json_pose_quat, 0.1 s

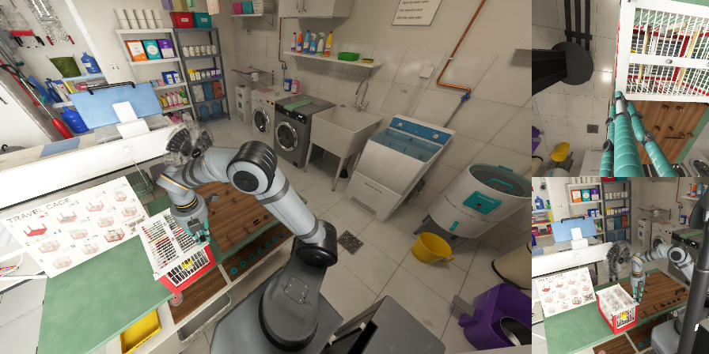R 428 86 232, 0 0 -100, 64 77 0, 23. Base. Camera 6 117 848, 59 -47 -66, -62 -78 0
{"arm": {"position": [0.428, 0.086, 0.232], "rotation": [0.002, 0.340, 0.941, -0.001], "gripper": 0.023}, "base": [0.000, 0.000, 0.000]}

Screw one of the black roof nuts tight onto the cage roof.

{"arm": {"position": [0.428, 0.086, 0.229], "gripper": 0.000}}
